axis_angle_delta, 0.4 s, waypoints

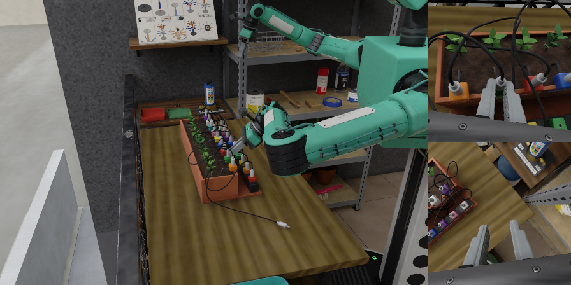R 588 -524 1204, 29 -11 -95, -21 -98 5, 30. L 602 14 964, 71 4 -70, 6 -100 0, 12. Base. Camera 535 1141 1569, 10 -89 -45, -99 -10 -2

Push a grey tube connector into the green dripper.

right position: 0.1 0.0 -0.1; rotation: -0.53 0.84 0.05 0.1
left position: 0.0 0.1 -1.5; rotation: 0.19 0.98 -0.04 0.9; gripper: 0.0
base: 0.0 0.0 0.0
